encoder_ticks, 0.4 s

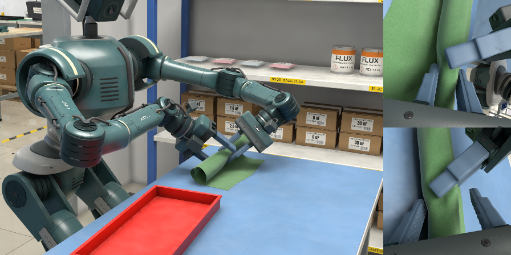R joints 73 39 -86 128 31 -62 -3, 450 -9 47, 63 49 -61, 70 -2 71, 63. L joints 79 17 -82 60 130 -98 -34, 452 14 45, -63 -48 -62, -71 2 71, 24. Torso joints 263. Base. Camera 944 -1285 490, -40 88 -26, 91 42 2
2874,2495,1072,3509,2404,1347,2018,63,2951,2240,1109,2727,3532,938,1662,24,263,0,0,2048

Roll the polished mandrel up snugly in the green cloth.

2874,2495,1072,3509,2404,1347,2018,5,2951,2240,1110,2727,3533,938,1662,15,263,0,0,2048
